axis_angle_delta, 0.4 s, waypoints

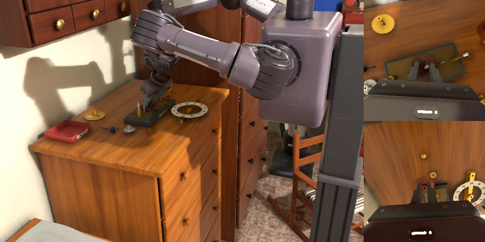R 635 -195 103, 0 0 -100, -100 1 0, 13. L 590 -35 50, 52 -16 -84, -30 -95 0, 28. Base. Camera -125 1020 574, 43 -79 -43, -89 -46 -4

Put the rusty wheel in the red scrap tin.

right position: 0.0 0.0 0.0; rotation: -0.12 -0.49 -0.86 0.1; gripper: 0.0
left position: 0.0 0.0 0.0; rotation: -0.27 -0.94 -0.23 0.1; gripper: 0.0
base: 0.0 0.0 0.0
